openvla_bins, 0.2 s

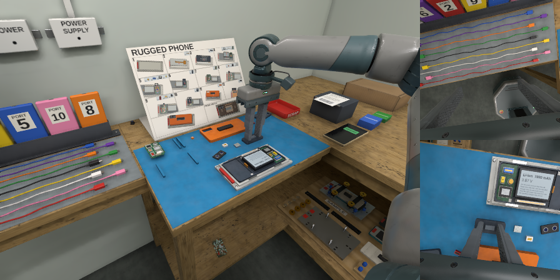R 142 -19 673, 0 83 56, -85 29 -43, 31. L -455 -3 283, 0 83 56, 88 -26 39, 128. Base. Head -28 34. Camera 384, 0 -83 -56

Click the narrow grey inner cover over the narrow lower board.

128 128 128 128 128 128 33 128 128 128 128 128 128 255 128 128 128 128 128
